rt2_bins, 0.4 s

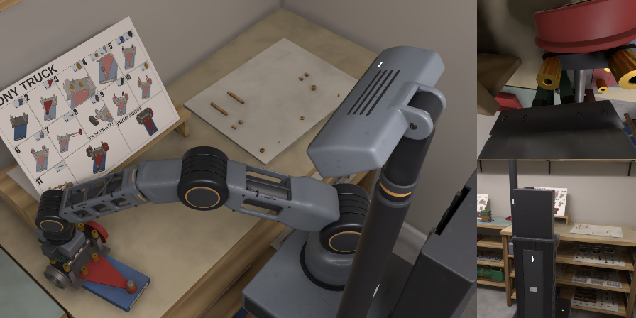R 566 375 42, 14 4 -99, -97 -18 -14, 13. Base. Camera -185 659 1186, 41 -51 -76, -78 -63 0

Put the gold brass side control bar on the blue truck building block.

0 129 128 128 128 128 127 179 128 128 128
